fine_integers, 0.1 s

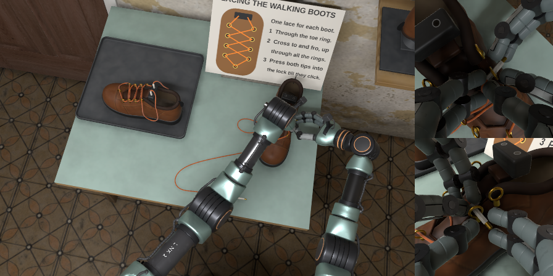R 754 -37 866, 27 85 -46, 94 -34 -9, 8, tips 0 -13 145, 12 12 147, -12 12 147. L 744 1 881, 39 -13 -91, -58 -81 -13, 0, tips 0 7 146, 12 -6 148, -12 -3 148. Base. Camera 131 58 2144, 34 11 -93, 34 -94 1
75427,-3731,86572,-18664,-12289,-10544,778,0,-1301,14518,1151,1198,14654,-1151,1177,14654,74366,54,88113,-29100,9763,-6679,0,0,733,14636,1151,-567,14755,-1151,-342,14761,0,0,0

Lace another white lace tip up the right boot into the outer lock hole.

75580,-3758,86457,-18568,-12282,-10686,732,0,-1311,14517,1151,1216,14659,-1151,1139,14639,74357,13,88129,-29097,9777,-6684,0,0,34,14337,1152,33,14455,-1151,196,14539,-3,-19,-2
